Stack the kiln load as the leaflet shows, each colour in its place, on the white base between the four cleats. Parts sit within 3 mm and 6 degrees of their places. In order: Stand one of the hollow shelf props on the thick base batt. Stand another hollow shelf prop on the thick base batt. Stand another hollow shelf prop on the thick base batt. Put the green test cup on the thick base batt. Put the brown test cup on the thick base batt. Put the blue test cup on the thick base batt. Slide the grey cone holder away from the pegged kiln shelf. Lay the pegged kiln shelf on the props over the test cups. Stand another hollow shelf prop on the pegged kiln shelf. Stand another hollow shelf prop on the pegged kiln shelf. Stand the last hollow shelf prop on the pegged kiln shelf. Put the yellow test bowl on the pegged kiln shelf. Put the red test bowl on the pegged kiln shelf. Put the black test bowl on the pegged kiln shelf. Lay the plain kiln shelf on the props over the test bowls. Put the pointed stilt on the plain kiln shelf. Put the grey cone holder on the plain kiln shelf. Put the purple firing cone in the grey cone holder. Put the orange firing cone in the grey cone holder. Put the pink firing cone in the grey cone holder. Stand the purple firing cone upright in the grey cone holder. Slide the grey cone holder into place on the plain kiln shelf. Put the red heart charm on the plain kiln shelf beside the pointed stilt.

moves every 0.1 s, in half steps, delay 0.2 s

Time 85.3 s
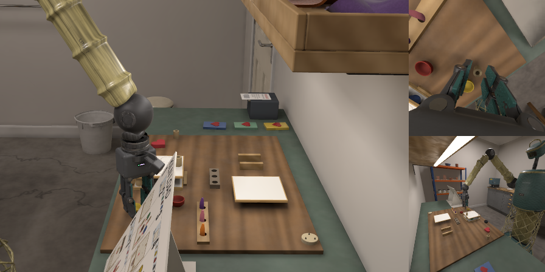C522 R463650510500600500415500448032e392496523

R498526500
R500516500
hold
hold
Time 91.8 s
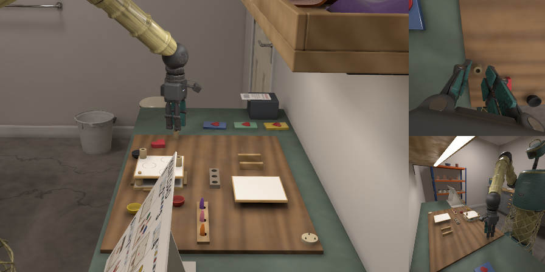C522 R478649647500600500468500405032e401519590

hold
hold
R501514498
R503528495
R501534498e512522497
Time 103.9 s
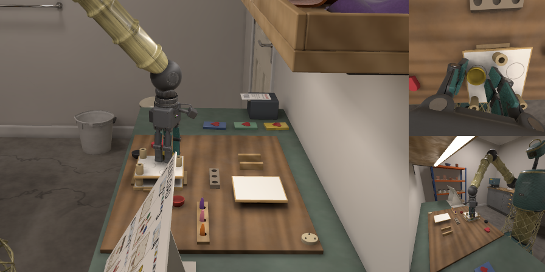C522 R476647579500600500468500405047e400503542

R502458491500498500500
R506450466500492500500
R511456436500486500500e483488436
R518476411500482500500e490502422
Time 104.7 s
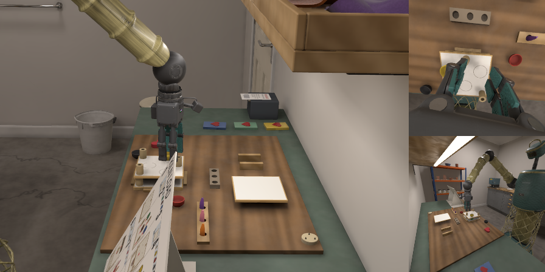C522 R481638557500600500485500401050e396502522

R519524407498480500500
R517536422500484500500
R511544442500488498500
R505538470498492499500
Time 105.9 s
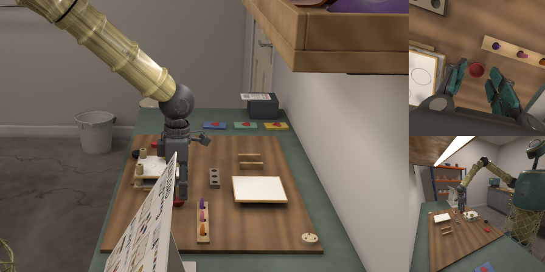C522 R485650533500600500503500400050e398514506

hold
R500514502
R500528502
R500534502
R500528502
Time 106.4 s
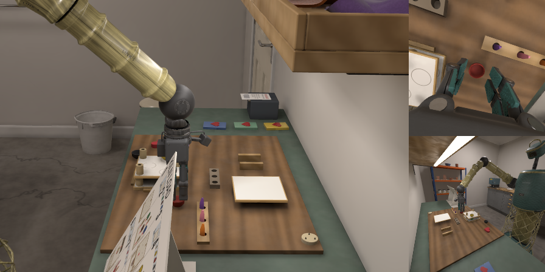C522 R486651533500600500503500400050e399515506

R498518500
R498506500
hold
R500500502500500500481
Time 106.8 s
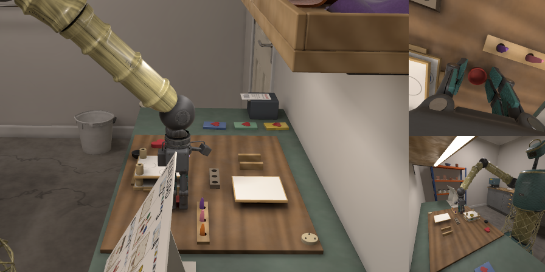C522 R486658533500600500503500400050e401518507

R500500500
hold
hold
hold
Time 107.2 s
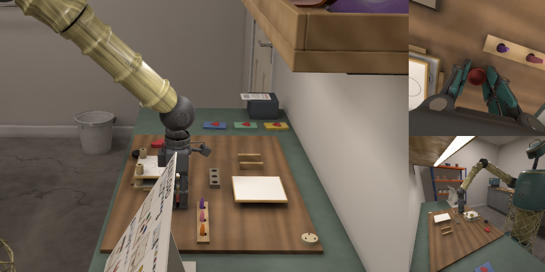C522 R486658533500600500503500400034e401518507

R500498502500500500497
R500498502500500500497
R498500500500500500497
R498500500
R500496502
R499478504
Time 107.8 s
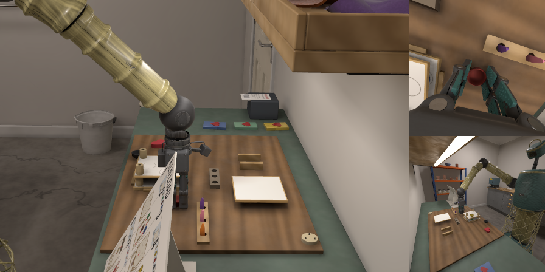C522 R485658533500600500503500400034e401518507

R492456510500496500500e482472494
R480438529500488500500e474458496
R467434551500480500500e472450505
R457444570500472500500e475450516
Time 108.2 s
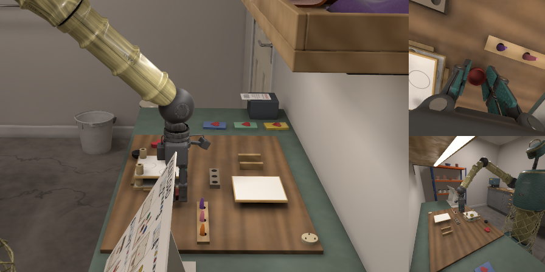C522 R484650536500600500507500400034e398513506

R451458581500466500500e480456521
R448470584500464500500e483464523
R446476585500464500500e487470524
R448486582500466502500e491478525
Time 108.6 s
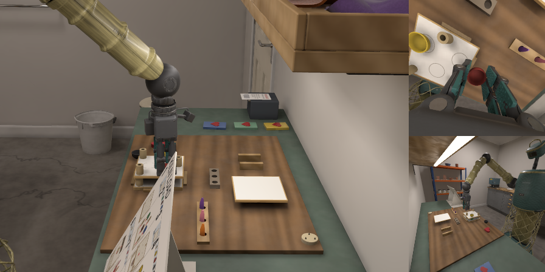C522 R475641550500600500526500404034e394505509

R452496577500468502500e498486525
R465514553500478500500e507498521
R480526529500488500500e511508514
R493524512
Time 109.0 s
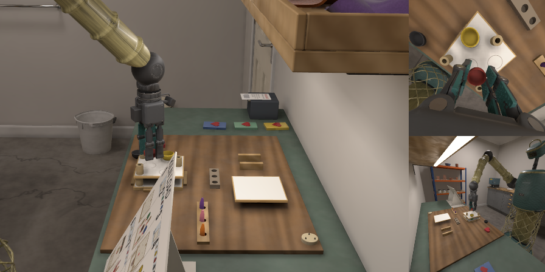C522 R465639567500600500549500413034e392499515

R499516502500498502500
R500506500
R500504500
hold
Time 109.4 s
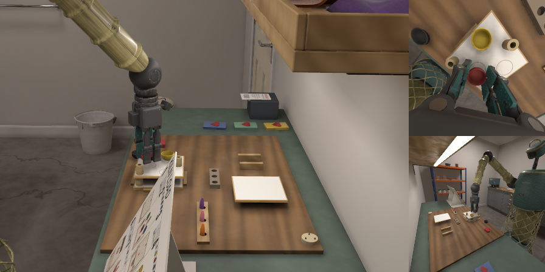C522 R463643569500600500552500415034e394501517

hold
hold
hold
R498510500
R500520502
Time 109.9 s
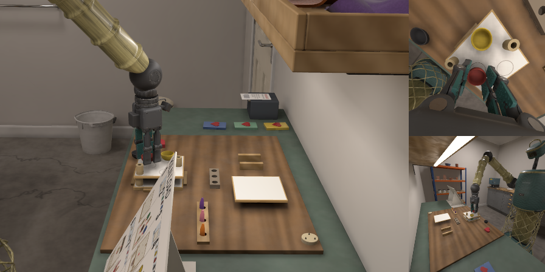C522 R463643569500600500552500415034e394501517

R500518502
R500508502500500498513
R500502500
R500500500500500500500
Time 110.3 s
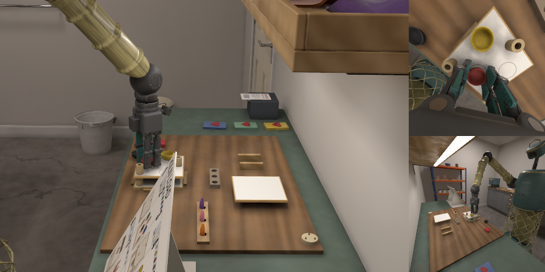C522 R463647569500600500552500415034e395503518

hold
hold
hold
hold
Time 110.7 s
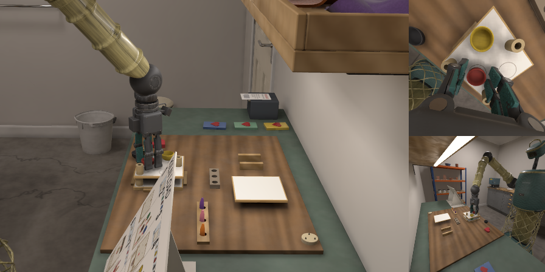C522 R463647569500600500552500415047e395503518

R499478504500500500503
R495458512
R484448539
R475454568e487470532
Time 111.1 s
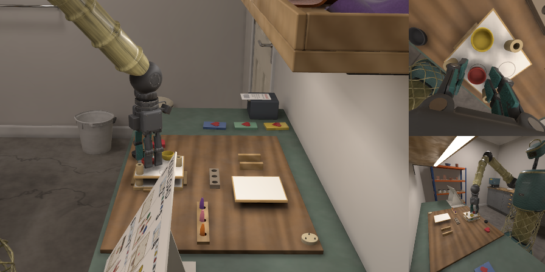C522 R463644569500600500552500415050e395502518

R470474589e495478550
R468500598e505488567
R468516598e512498575
R469526594e514504575
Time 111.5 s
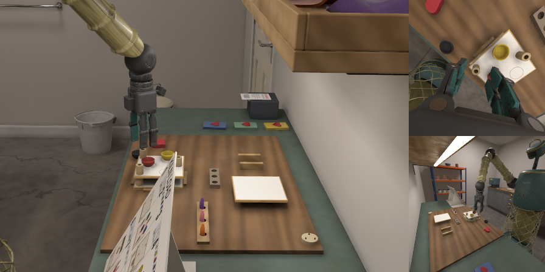C522 R458637584500600500552500415050e392496525

R471542579e518516568
R479554558
R489548531
R496534509
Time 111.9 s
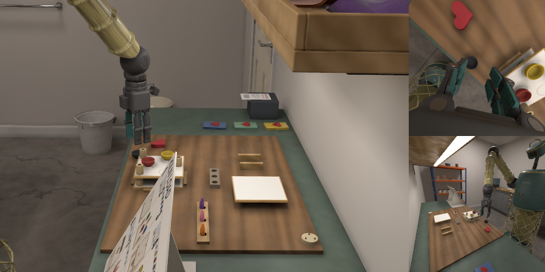C522 R451645604500600499552500415050e396498544

R500516500
R500506500
hold
hold
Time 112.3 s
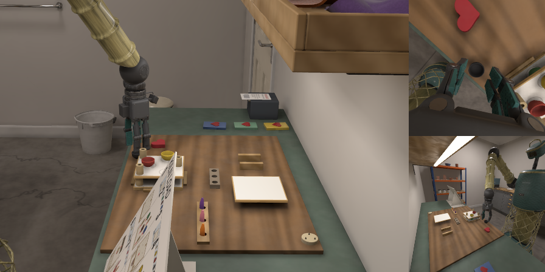C522 R450650605500600500552500415050e398501547

hold
hold
R500514500
R499528502
R499534502
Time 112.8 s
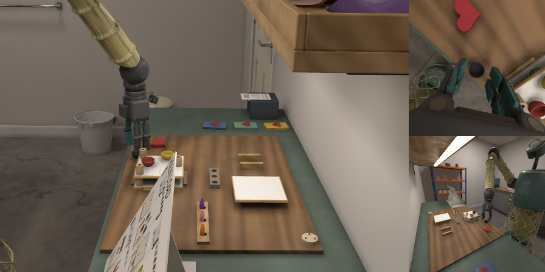C522 R450650605500600500552500415050e398501547

R500528502
R500518500
R500508500
hold
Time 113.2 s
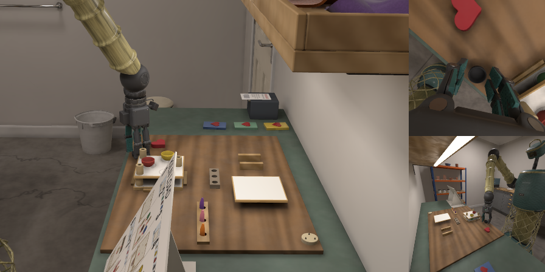C522 R450657606500600500552500415050e401505550

R500500500500500500481
hold
hold
hold
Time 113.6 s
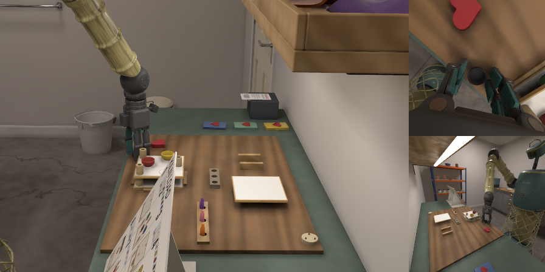C522 R450658605500600500552500415036e401505550

hold
hold
R500476500
R501450496e481472474
R508422484500494500500e474462453
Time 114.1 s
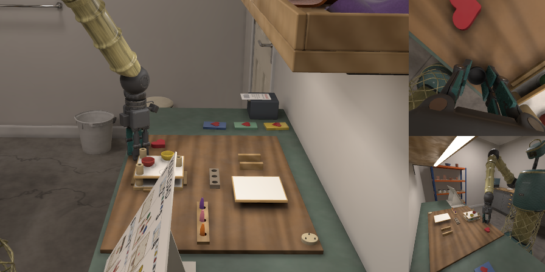C522 R450657605500600500552500415033e400504549

R517412467500490500500e471462437
R528422446500482500500
R540446425500476500500
R549470410500472500500
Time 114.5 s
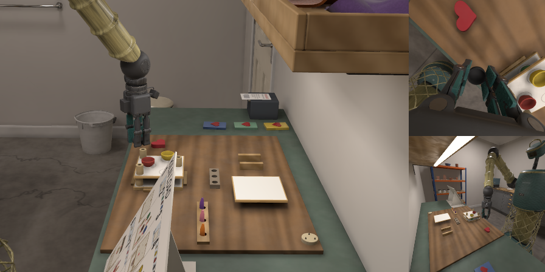C522 R453641601500600500557500418033e394497537

R553488403500470500500
R551498404500468500500e504536411
R553500403498468500500e504540415
R550508406498470500500e505544425
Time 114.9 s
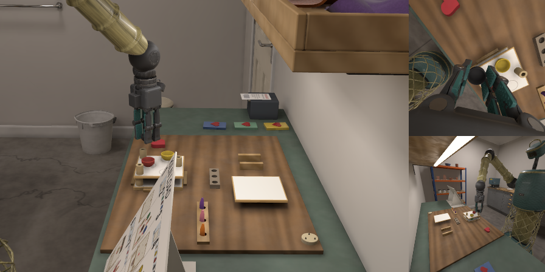C522 R464635581500600501573500432033e394501517

R547516413500472498500
R534530436500480498500
R522534462500488498500
R509528486498494500500
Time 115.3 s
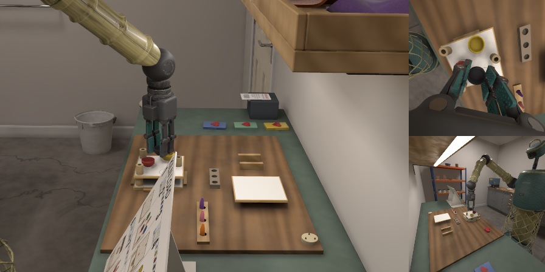C522 R474638562500600501586500449033e395510503

R504516499
R499508502
hold
hold
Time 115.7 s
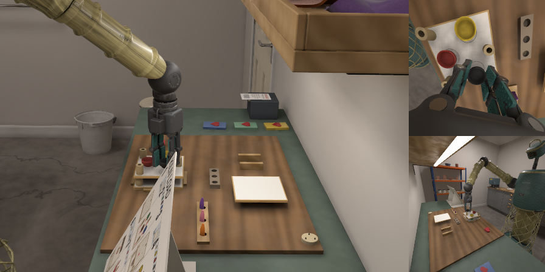C522 R476643559500600500588500452033e397513503

R500500502
hold
hold
R498510500
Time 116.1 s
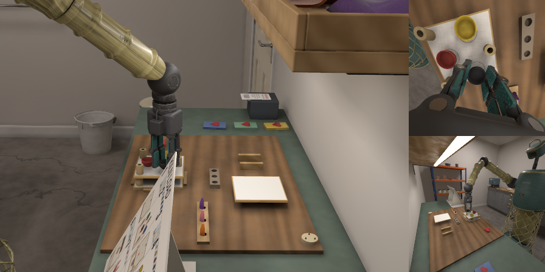C522 R476643559500600500588500452033e397513503

R499520502
R499518502
R500508500500500500514
hold
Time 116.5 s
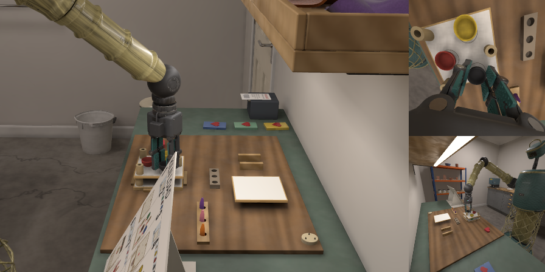C522 R476646559500600500588500452033e398515504

R500500500
hold
hold
hold
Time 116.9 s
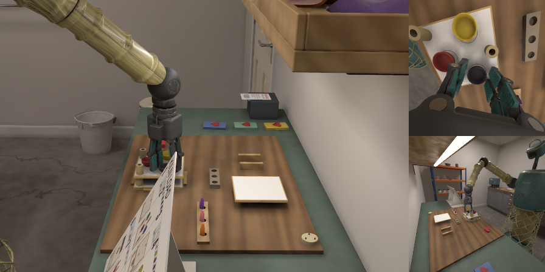C522 R476647559500600500588500452047e398515504

R502476500505500495500
R508456498512500489494
R521452495525500478500e461496421
R533464490539500466500
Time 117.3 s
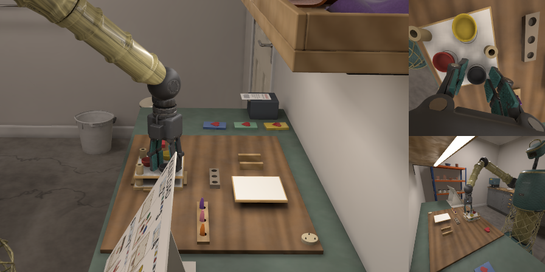C522 R477644559502600502588499452046e395513501

R544478485543500457500
R549490482539498450495
R556498485530494446500
R558502484518492444493
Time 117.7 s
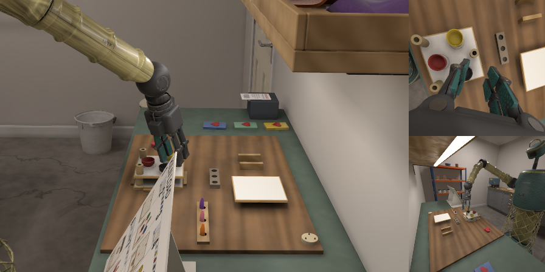C522 R484637556527592528586489451038e386517480

R546504487504492456500
R531504493495492468500
R523504494490492476500
R523502493489494478500
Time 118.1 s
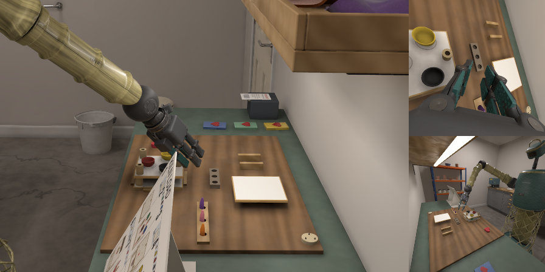C522 R494638554552576539582467453028e386516481

R526502490487494478500e528454629
R530504489482496476500e529468633
R532508488475496473500e533480640
R534508488469498472494e533492638
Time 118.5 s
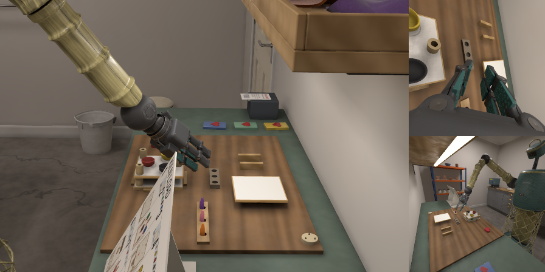C522 R499639552562569537578451461029e392505505

R537512489464500471500e531508641
R538518485460504470500e534524652
R539526484456506469500e536544654
R540538486451508468500e537566649
